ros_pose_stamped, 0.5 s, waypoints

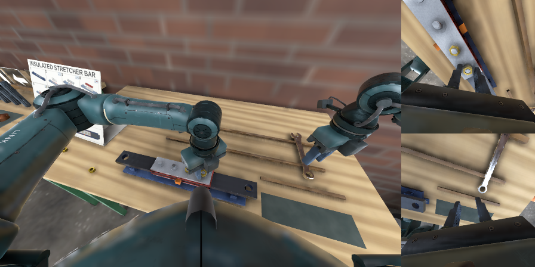R 331 -330 127, 0 0 -100, 26 -97 0, 34. L 314 -8 79, 0 0 -100, 51 -86 0, 28. Base. Head 0 46. Camera 110 0 459, 70 0 -72, 0 -100 0
right_pose: {position: {x: 0.3305, y: -0.3297, z: 0.1273}, orientation: {x: -0.992, y: -0.129, z: -0.001, w: 0.000}}
right_gripper: {position: 0.0340}
left_pose: {position: {x: 0.3135, y: -0.0082, z: 0.0787}, orientation: {x: -0.964, y: -0.267, z: 0.001, w: 0.001}}
left_gripper: {position: 0.0279}
base: {forward: 0.0000, left: 0.0000, turn_left: 0.000}
head: {pan: 0.002, tilt: 0.801}

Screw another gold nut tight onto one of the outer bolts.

right_pose: {position: {x: 0.3307, y: -0.3294, z: 0.1271}, orientation: {x: -0.992, y: -0.130, z: -0.001, w: 0.000}}
left_pose: {position: {x: 0.3136, y: -0.0082, z: 0.0786}, orientation: {x: -0.962, y: -0.274, z: 0.001, w: 0.002}}
left_gripper: {position: 0.0000}
base: {forward: 0.0001, left: 0.0000, turn_left: 0.000}
